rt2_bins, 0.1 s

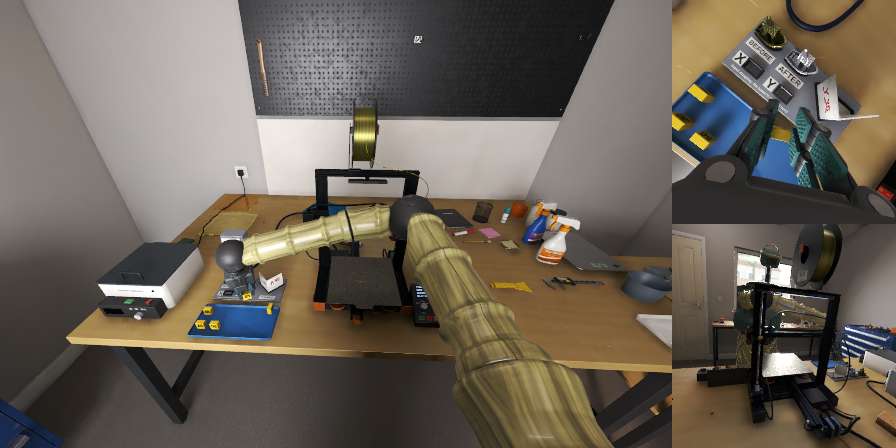R 797 75 86, 39 2 -92, 5 -100 0, 25. Base. Camera 136 -29 704, 81 -28 -52, -32 -95 0

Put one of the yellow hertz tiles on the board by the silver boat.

0 134 131 129 128 128 107 214 128 128 128
